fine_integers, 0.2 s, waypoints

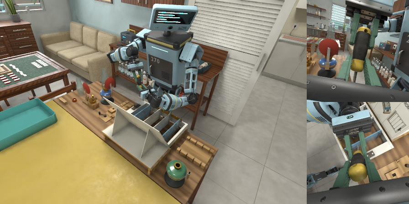R 410 40 309, 15 47 -87, 97 -26 3, 33. L 418 65 266, -27 -96 8, -96 27 -2, 27. Base. Camera 1250 805 942, -65 -47 -59, -63 78 7
40975,3976,30912,-22041,-17047,-6037,3253,41787,6483,26647,9455,-12702,10505,2725,0,0,0

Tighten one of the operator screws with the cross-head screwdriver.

40959,3961,30920,-22040,-17046,-6028,0,41787,6470,26672,9454,-12700,10511,4625,-4,6,0
